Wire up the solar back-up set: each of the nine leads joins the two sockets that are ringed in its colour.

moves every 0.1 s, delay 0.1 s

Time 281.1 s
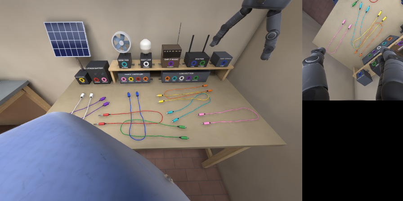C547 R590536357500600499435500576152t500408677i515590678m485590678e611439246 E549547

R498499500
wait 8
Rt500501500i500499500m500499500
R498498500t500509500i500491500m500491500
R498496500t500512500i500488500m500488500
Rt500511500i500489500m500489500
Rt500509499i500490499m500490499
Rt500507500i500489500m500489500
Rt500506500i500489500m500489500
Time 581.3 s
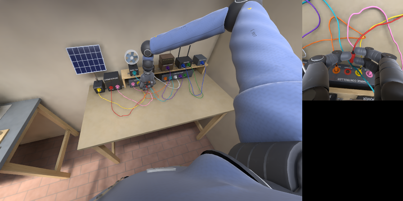C549 R496651421494599513407500463005t500486658i515513659m485513660e594518382 E485549

R491520528t500510494i500493496m500490495
R494519517
R497516509
R498509503t500512493i500492496m500489495
hold
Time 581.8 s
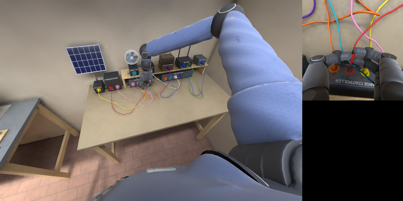C549 R493661435496599513407501463005t500486658i515513659m485513660e586526385 E485549

Ri500491496m500488494
Rt500513492
Ri500490495m500487493
hold
R499498500t500515491m500486493
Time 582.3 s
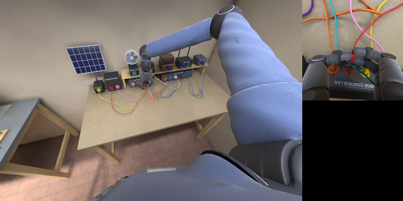C549 R492662435495599514407501463004t500486659i515512659m485513661e586526386 E485549

R498498501499502501500i500489494
R497497503499503501500
R497498504t500516490i500488494m500485492
R497498505
R498498504t500517489i500488493m500484491
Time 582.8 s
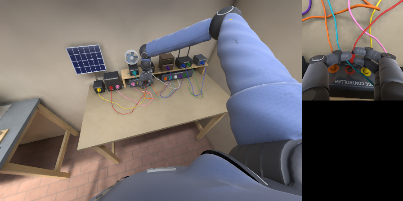C549 R492662437495599513406499466004t500486659i515512659m485513661e585527386 E485549

R498498504
R498498504t500518488i500487493m500483491
R498498505
R498498505t500519487i500486492m500482490
R497498504
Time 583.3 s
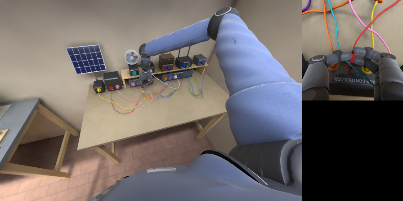C549 R491662440495599513406500466004t500486659i515512660m485513661e584527386 E485549

R497499504
R497499505t500520486i500485491m500481489e493500501
R498498504t500521486e493500501
R498497504t500521485i500484491
R498499503t500522484m500480488
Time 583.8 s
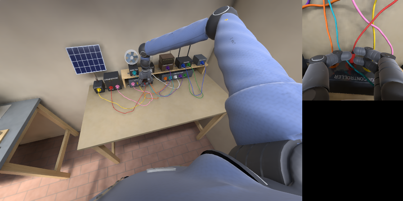C549 R490662442495599513406499466004t500486659i515511660m485513661e582527387 E485549

Ri500483490
Rm500479488
R499498499
R499498500t500523483i500483489m500479487
R498498502499500499500
R497498504t500524482i500482489m500478486
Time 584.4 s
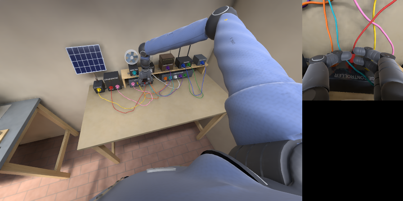C549 R490662443495599513406499466003t500486659i515511659m485513661e581527387 E485549

R496498506
R496498508t500525481i500481489m500477486
R496498509
R496498510t500526480i500481488m500477485
R497498509
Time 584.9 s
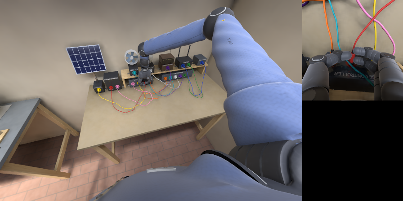C549 R489662445495599512406500466003t500486660i515511659m485513661e579528388 E485549

R497498508t500527479i500480488m500476485
hold
hold
R498498505t500526480i500481488m500477485
R498498503t500516488i500491493m500487490
